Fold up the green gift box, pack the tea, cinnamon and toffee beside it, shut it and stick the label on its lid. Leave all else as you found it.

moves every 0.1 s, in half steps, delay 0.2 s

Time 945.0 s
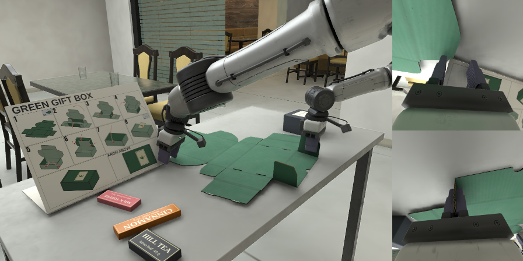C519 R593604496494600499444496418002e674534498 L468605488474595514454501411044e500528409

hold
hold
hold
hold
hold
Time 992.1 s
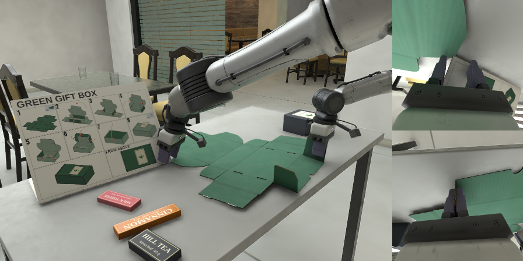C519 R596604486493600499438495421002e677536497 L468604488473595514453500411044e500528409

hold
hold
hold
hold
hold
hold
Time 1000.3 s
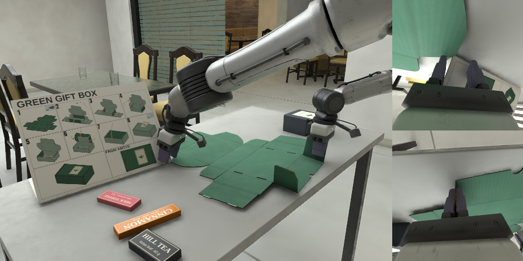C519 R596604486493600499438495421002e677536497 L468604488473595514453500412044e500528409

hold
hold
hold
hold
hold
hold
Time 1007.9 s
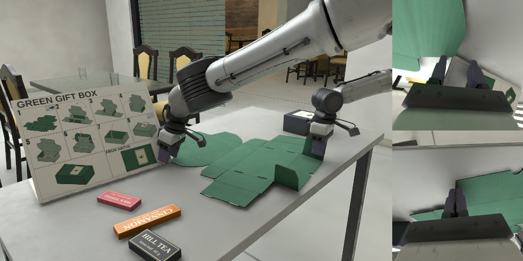C519 R596604488494600499440495420002e677535497 L468604489473595514453500412044e500528409

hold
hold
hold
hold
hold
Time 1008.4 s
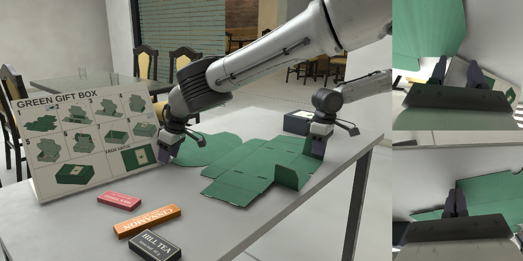C519 R596604488493600499440495420002e678535497 L468604489473595514453500412044e500528409

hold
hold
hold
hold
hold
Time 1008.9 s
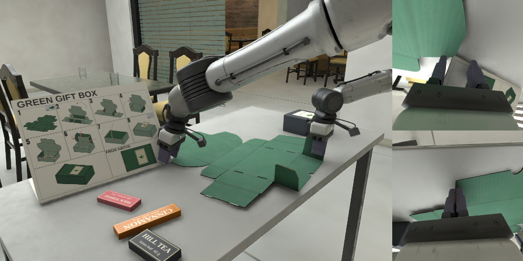C519 R596604488494600498440495420002e678535497 L469604488473595514453500412044e500528409

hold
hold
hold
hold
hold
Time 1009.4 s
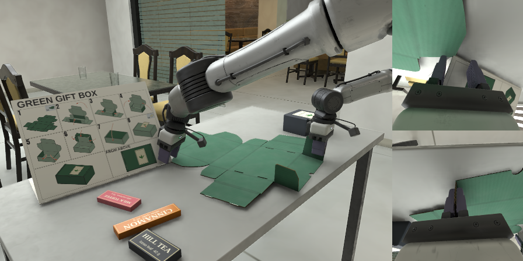C519 R596604488494600499440495420002e677535497 L469604488473595514453500411044e500528409

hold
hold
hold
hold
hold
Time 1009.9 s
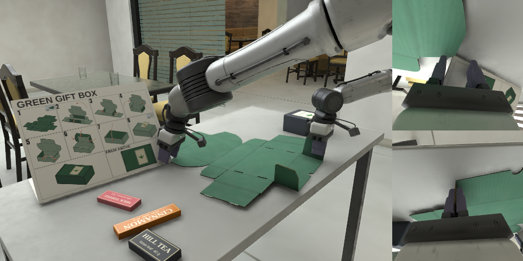C519 R596604488493600499440495420002e678535497 L468604489473595514453500412044e500528409

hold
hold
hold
R539516504503510485500
hold
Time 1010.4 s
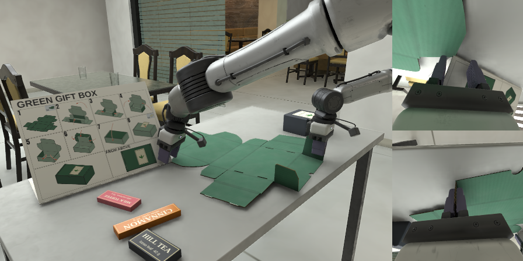C519 R596604488493600499440495420002e678535497 L469604488473595514453500412044e500528409

hold
hold
hold
hold
hold
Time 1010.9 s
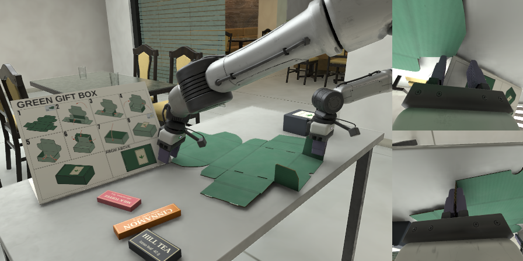C519 R596604488493600499440495420002e678535497 L469604489473595514453500412044e500528409

hold
hold
hold
hold
hold
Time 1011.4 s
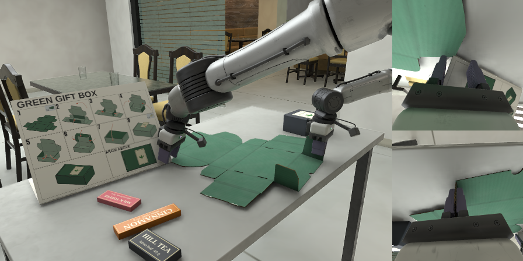C519 R596604488493600499440495420002e678535497 L469604489473595514453500412044e500528409

R539516501
hold
hold
hold
hold
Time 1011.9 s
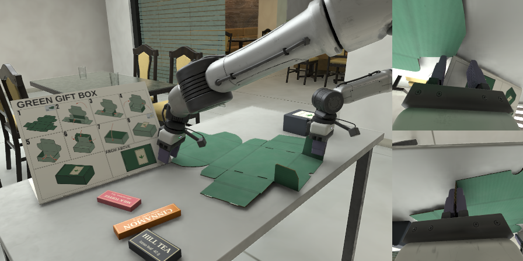C519 R596604488493600499440495420002e678535497 L468604489473595514453500412044e500528409

hold
hold
hold
hold
hold
hold
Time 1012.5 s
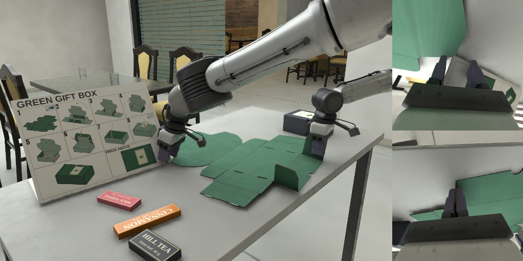C519 R596604488494600499440496420002e678535497 L468604489473595514453500412044e500528409

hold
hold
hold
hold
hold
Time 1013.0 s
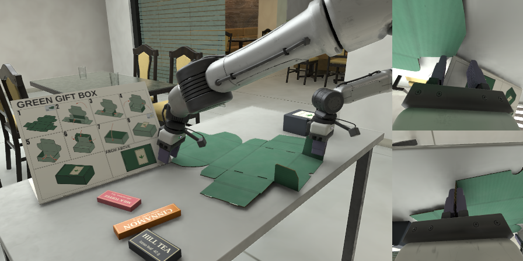C519 R596604488494600499440495420002e678535497 L469604489473595514453500412044e500528409

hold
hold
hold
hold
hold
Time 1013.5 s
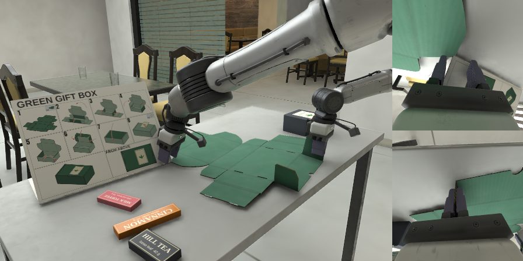C519 R596604488493600499440495420002e678535497 L468604489473595514453500412044e500528409

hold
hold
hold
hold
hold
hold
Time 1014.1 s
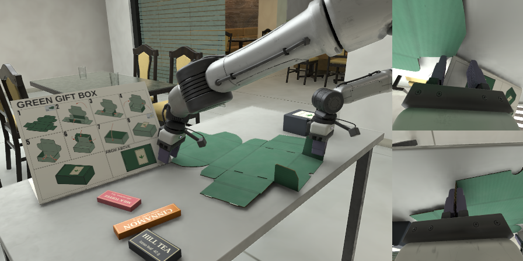C519 R596604488494600499440495420002e678535497 L468604489473595514453500412044e500528409

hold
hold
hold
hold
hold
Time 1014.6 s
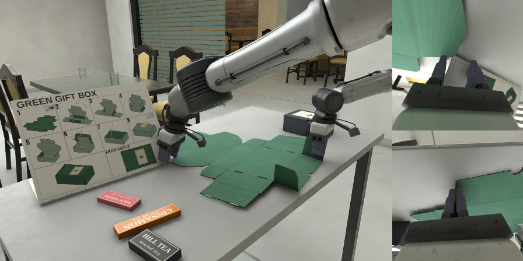C519 R596604488493600499440495420002e678535497 L468604489473595514453500412044e500528409

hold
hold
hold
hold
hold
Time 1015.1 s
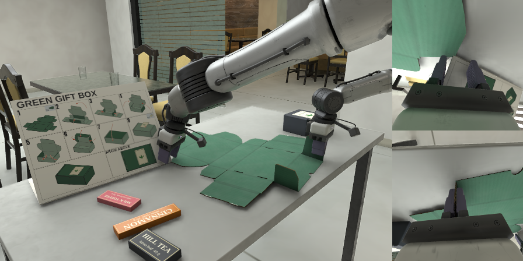C519 R596604488494600499440495420002e678535497 L468604489473595514453500412044e500528409

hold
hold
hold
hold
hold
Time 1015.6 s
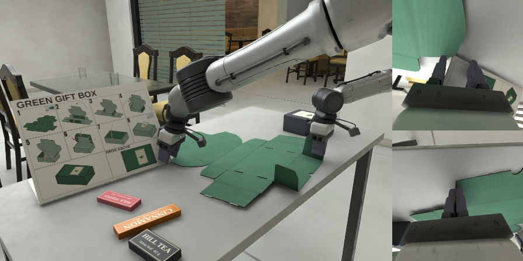C519 R596604488494600499440495420002e678535497 L468604489473595514453500412044e500528409

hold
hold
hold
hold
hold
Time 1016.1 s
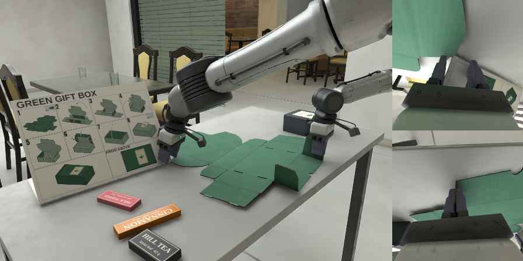C519 R596604488494600499440495420002e678535497 L468604489473595514453500412044e500528409

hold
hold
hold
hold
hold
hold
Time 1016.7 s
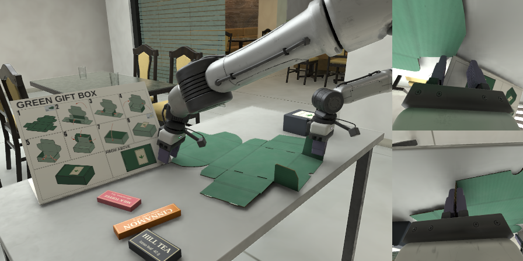C519 R596604488493600499440495420002e678535497 L468604489473595514453500412044e500528409

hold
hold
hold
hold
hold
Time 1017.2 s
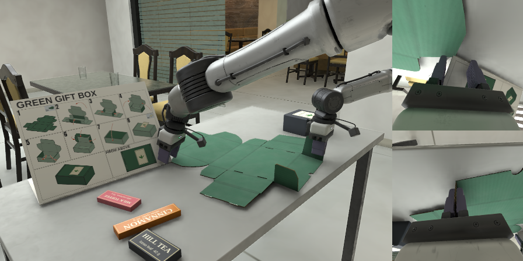C519 R596604488494600499440495420002e678535497 L468604489473595514453500412044e500528409

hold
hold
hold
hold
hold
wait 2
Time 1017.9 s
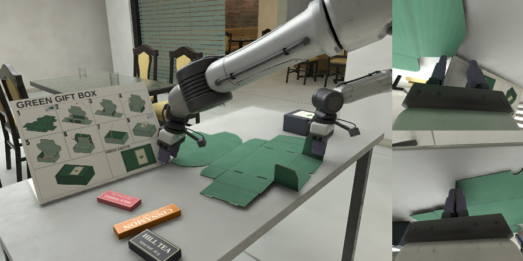C519 R596604488494600499440495421002e678535497 L468604489473595514453500412044e500528409

R539516504
hold
hold
hold
hold
hold
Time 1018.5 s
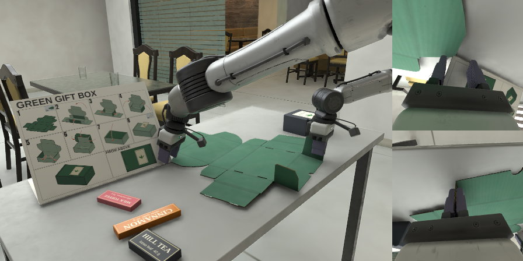C519 R596604488493600499440495420002e678535497 L469604488473595514453500412044e500528409

hold
hold
hold
hold
hold
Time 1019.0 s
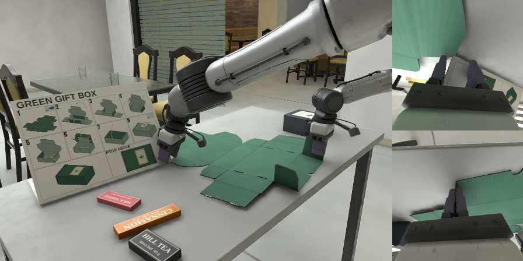C519 R596604488494600499440495420002e678535497 L469604488473595514453500412044e500528409

L470514483
L470516483
hold
L470518483
hold
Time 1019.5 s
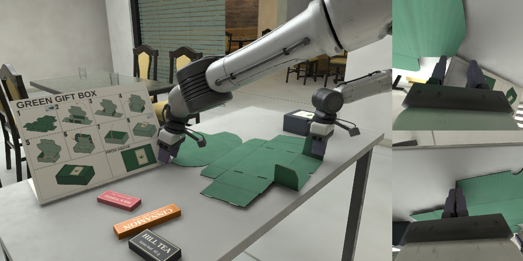C519 R596604488494600499440495420002e678535497 L468604489473595514453500412044e500528409

hold
L471518481
hold
hold
L471518481
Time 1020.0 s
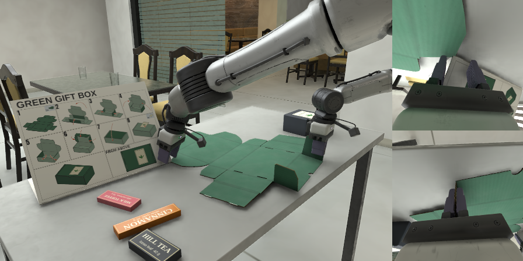C519 R596604488493600499440495420002e678535497 L468604489473595514453500412044e501528409

hold
hold
hold
R542516504
R542516506
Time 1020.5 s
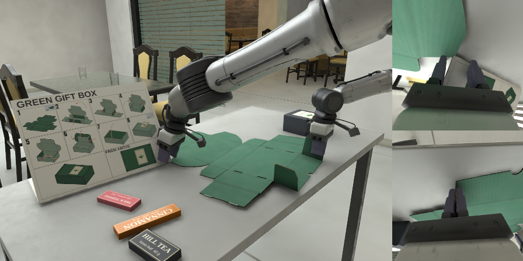C519 R596604488493600499440495420002e678535497 L468604489473595514453500412044e500528409

R542516506502508487500
R544516508
R544516508503508485500
R546516509
hold
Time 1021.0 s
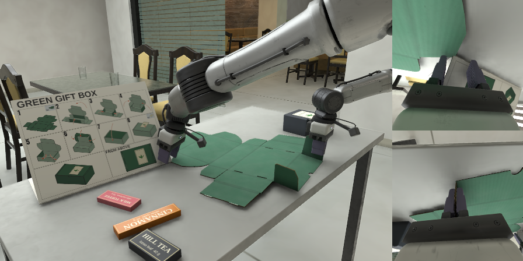C519 R596604488493600498440494420002e678535497 L468604489472595514453500412044e500528409

hold
hold
hold
hold
hold
